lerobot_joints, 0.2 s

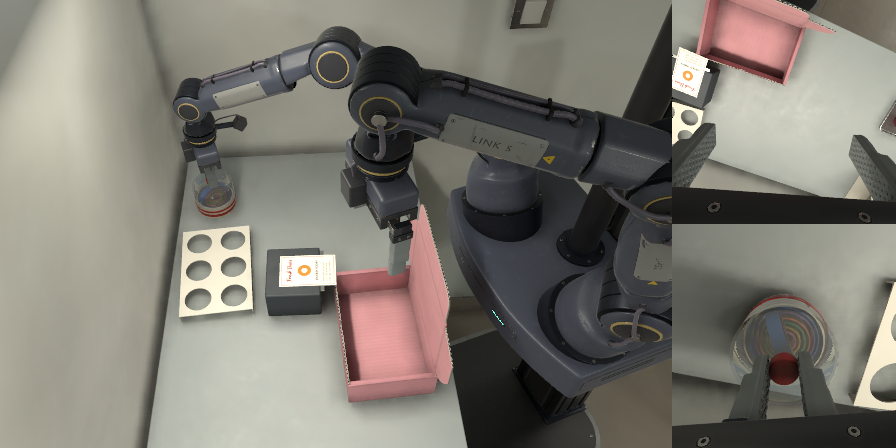R joints 27 61 -5 41 -14 69 -25, 591 -507 87, 0 0 -100, 0 100 0, 22. L joints -39 25 -6 63 -14 103 31, 437 64 474, 0 0 -100, 0 100 0, 110. Torso joints 582. Base. Camera 657 521 1085, -22 -61 -76, -94 35 -1
{"right_j1.pos": 26.8, "right_j2.pos": 60.7, "right_j3.pos": -5.1, "right_j4.pos": 40.8, "right_j5.pos": -14.0, "right_j6.pos": 68.8, "right_j7.pos": -25.1, "right_grip.pos": 20, "left_j1.pos": -38.7, "left_j2.pos": 25.5, "left_j3.pos": -6.5, "left_j4.pos": 62.9, "left_j5.pos": -14.4, "left_j6.pos": 102.5, "left_j7.pos": 30.8, "left_grip.pos": 100, "t1.pos": 582.1, "forward.pos": 0.0, "left.pos": 0.0, "turn_left.pos": 0.0}

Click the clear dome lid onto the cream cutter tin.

{"right_j1.pos": 26.7, "right_j2.pos": 60.3, "right_j3.pos": -5.1, "right_j4.pos": 41.0, "right_j5.pos": -14.0, "right_j6.pos": 69.3, "right_j7.pos": -25.2, "right_grip.pos": 0, "left_j1.pos": -38.8, "left_j2.pos": 25.3, "left_j3.pos": -6.4, "left_j4.pos": 62.9, "left_j5.pos": -14.4, "left_j6.pos": 102.6, "left_j7.pos": 30.9, "left_grip.pos": 100, "t1.pos": 582.1, "forward.pos": 0.3, "left.pos": -0.2, "turn_left.pos": 0.0}
